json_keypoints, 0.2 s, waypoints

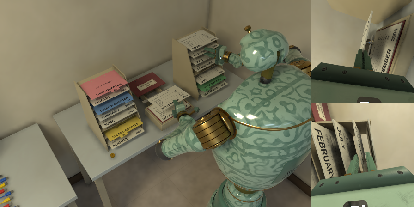R 665 -326 1075, 93 36 -1, 1 0 100, 22. L 553 3 921, 94 -33 -12, -13 -1 -99, 3. Base. Camera -390 722 2041, 62 -38 -69, -57 -82 -6
{"right": {"points": [553.0, -368.8, 1076.4, 664.7, -325.7, 1053.6, 665.2, -325.5, 1096.0]}, "left": {"points": [440.9, 42.8, 934.6, 551.7, 2.6, 909.2, 554.6, 2.9, 932.2]}, "base": [0.0, 0.0, 0.000]}

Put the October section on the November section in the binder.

{"right": {"points": [556.5, -367.8, 1075.8, 668.7, -325.8, 1053.4, 669.1, -325.4, 1095.8]}, "left": {"points": [439.8, 42.9, 925.8, 550.8, 2.7, 901.9, 553.3, 2.9, 921.8]}, "base": [-0.1, -0.1, 0.000]}
